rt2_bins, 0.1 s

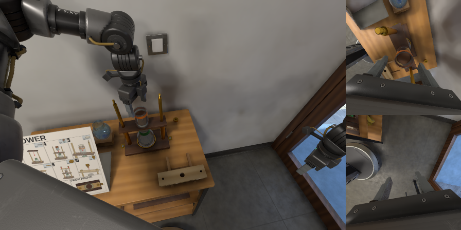R 562 -358 122, 0 0 -100, 84 -54 0, 62. L 493 319 273, 0 0 -100, 100 -4 0, 80. Base. Head 21 49. Camera 123 28 744, 61 23 -76, 36 -93 0

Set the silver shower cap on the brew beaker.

0 128 128 128 128 128 128 111 119 141 130 128 128 133 69 128 128 128 128 128
